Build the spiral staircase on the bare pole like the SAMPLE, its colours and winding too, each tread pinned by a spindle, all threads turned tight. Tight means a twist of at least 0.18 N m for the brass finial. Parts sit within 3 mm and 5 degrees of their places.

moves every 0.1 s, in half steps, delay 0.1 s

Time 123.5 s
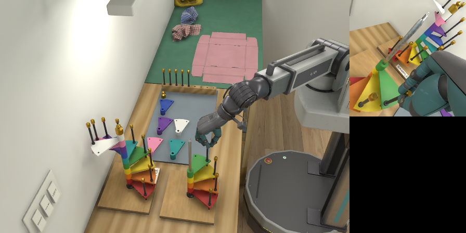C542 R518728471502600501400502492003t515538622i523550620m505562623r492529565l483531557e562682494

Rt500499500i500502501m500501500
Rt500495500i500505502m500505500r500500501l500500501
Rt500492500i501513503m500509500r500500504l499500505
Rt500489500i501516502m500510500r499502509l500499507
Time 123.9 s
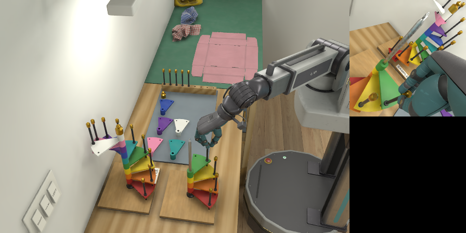C542 R518728471502600501400502492007t515536622i523552620m506564623r492529565l483531557e562682494

Rt500488500i501516502m501510500l500501509
Rt500488500i500516500m501510500r499501506l500501505
Rt500490501i500512500m501509500r500501503l500501503
R498498502t500494500i500507499m500505500r500501503l500501502
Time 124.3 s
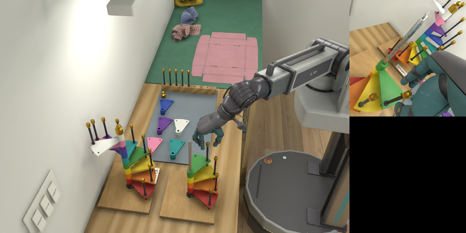C542 R518728471502600500400502492037t515522622i524572624m506576623r491530574l483531565e562682494

R498484502498498498500m500501500l500501502
R497468505496494499500m500498500l500501504
R490466521494482499500r500500501l500501504
R482474537489472498500l500501502
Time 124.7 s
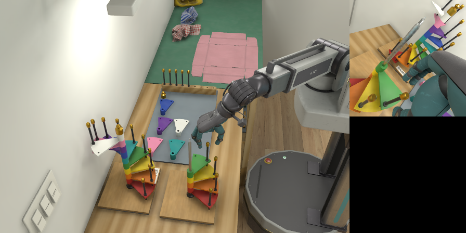C542 R517725471503600499401503490048t514516622i524578623m506581623r491531577l482532568e562679495

R472492549487468497500l500500502
R461510556485466497500l500500501
R452526558485464497500
R445538558485466495500
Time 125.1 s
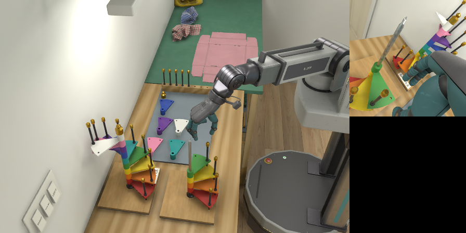C542 R512723480506599491406502467048t514516622i524579623m507579623r491531579l482532570e555678511

R440548553486466493500
R437554547488466492500
R434560544488466492500
R434562542488466491500
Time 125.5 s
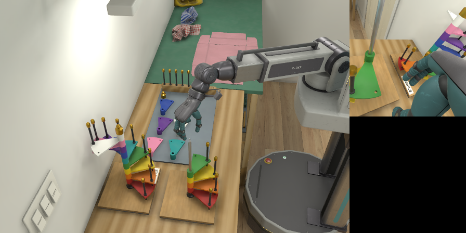C542 R500733491514598484418502443048t514516622i524579623m507579623r491531579l482532570e537687528

R434564542488466491500
R433566540488466491500
R439568538489466488500
R445566537491466488500
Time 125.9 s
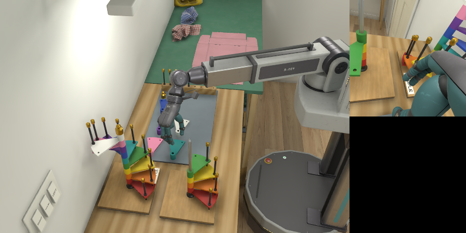C542 R486747499526594480435501424048t514516622i524579623m507579623r491531579l482532570e513701539

R456562533491466488500
R469558526491468488500
R485542514493474489500
R495526507496482493500
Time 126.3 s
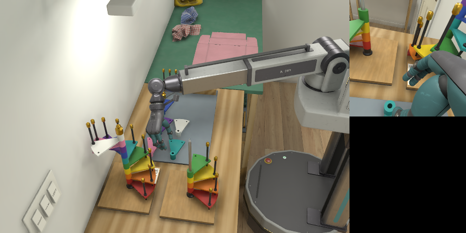C542 R477761506540590481457500410048t514516622i524579623m507579623r491531579l482532570e491715547

R501512504499490496500
hold
hold
hold
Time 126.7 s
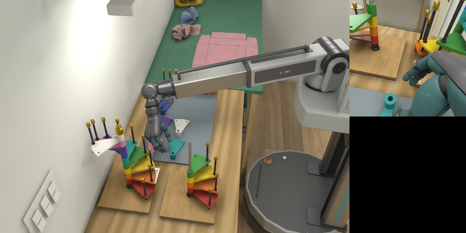C542 R477764507545588483465500406048t514516622i524579623m507579623r491531579l482532570e486719547

hold
hold
R500498500
hold
R500498502
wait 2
R508516500i500499500m500498500
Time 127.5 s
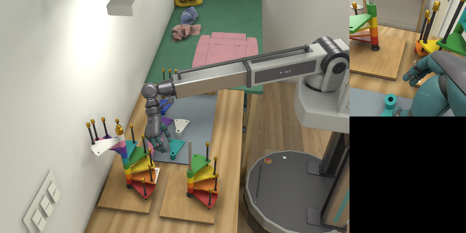C542 R477764506544588484465500406048t514516622i524579623m507579623r491531579l482532570e486719546

R518532496t501504500i500495500m500495500
R521540495m500495500
R521542495i500495500m500494500
R519540494t500502500i500496500m500494500
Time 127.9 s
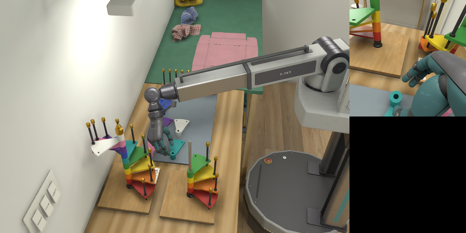C542 R480770505545588484465500406041t515519622i524575623m506575623r491531579l482532570e489724546

R515530495t500503500i500496500m500494500
R508516498t500503500i500496500m500494500
Rt500504500i500496500m500494500
Rt500504500i500496500m500494500
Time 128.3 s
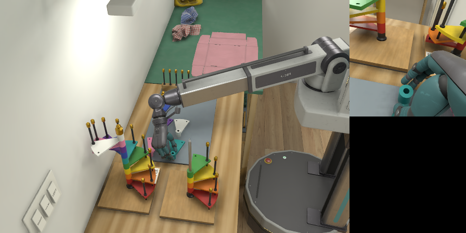C542 R483777504545588484465500406032t515522622i524570623m506568623r491531579l482532570e492730545

Rt500504500i500496500m500494500
Rt500504500i500496500m500494500
Rt500504500i500496500m500494500
Rt499500500i500496499m500499499
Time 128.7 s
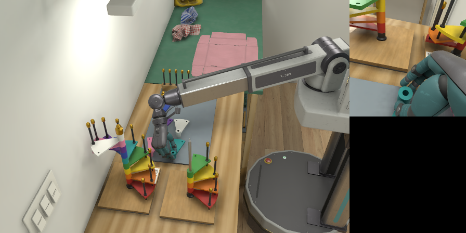C542 R483777504544588484465500406023t515526622i524565623m506561623r491531579l482532570e492730545

Ri500496499m500500499
hold
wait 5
Rt501507499i500502501m500497499r500500499
Rt501514497i499499500m499494498r500499496l501500497
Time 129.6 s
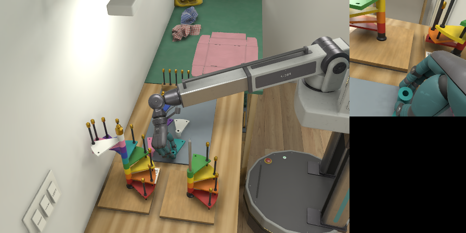C542 R483777504544588484465500406020t515525622i524560622m507561623r491531579l482532570e492730545

Rt502518495i499496499m499491496l501499496
Rt501515495m499490496r500499496l502499496
R500496502t500515495i499494499m499488495r500499496l501499496
R500478502i499495499r500499496l501499496
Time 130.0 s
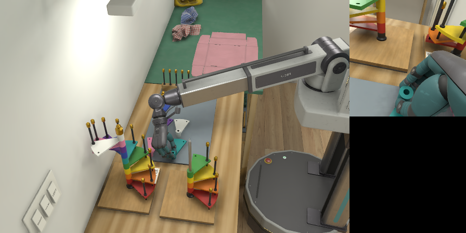C542 R483776504544588484465500406016t516530622i523560622m506561623r492530575l483531566e492730545

R500456500m500488495r500499496l501499496
R504428491500498502500r500499496l501500496
R506408482500496502500t499513496i500497499m500490496r500499496l501500497
R510400473500494500500t499511497i500499500m499491497r500499496l500500497
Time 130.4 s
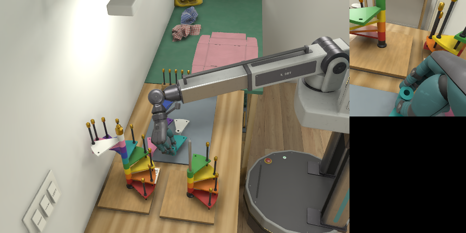C542 R483767503544588484465500406015t516529622i523559622m506560623r492529571l484530561e493721544

R512400464500494500500t499512496i500498499m499490496r500499496
R515402458500496500500t500514495i499497499m500489495r500500496l500501498
R516406455500496500500t500516495i499496499m500488495
R516408455500494502500r500500497
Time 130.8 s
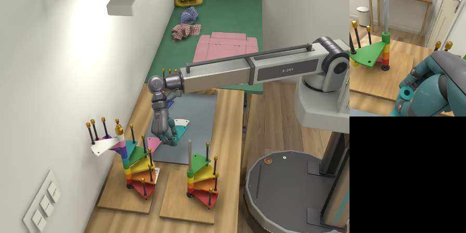C542 R486746496544589486469501405015t515529622i523559622m506560624r492528567l483530558e494703536

R518408453r500500497
R518408451500496500500m499488494
R517408449500494500500
R517408449498494500500
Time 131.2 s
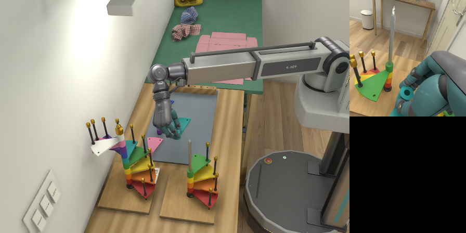C542 R490726485543590489472501404015t515529622i523559622m507560624r492528565l483531556e497685526

R519410447498496500500
R522414444500496500500
R522418442500494500500
R524424435498494500500
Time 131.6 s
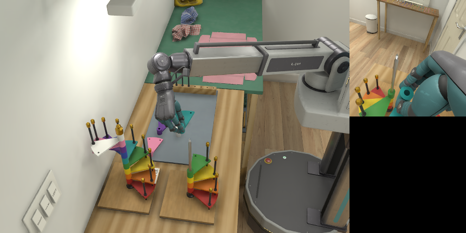C542 R494709474543590490476501403015t515529622i523559622m506560623r492528564l483531556e499668515

R526436433498494500500
R522460444500494500500t499516495
R515482460500496500500
R506496480
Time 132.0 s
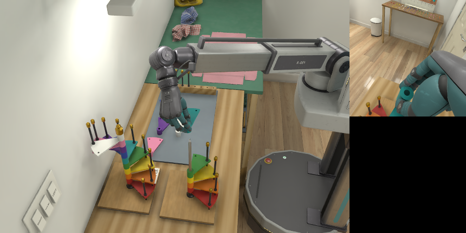C542 R500693459542590493481501402015t515529622i523559622m506560623r492528564l483531556e502656502

R501500496498500500500
R498500502
hold
hold
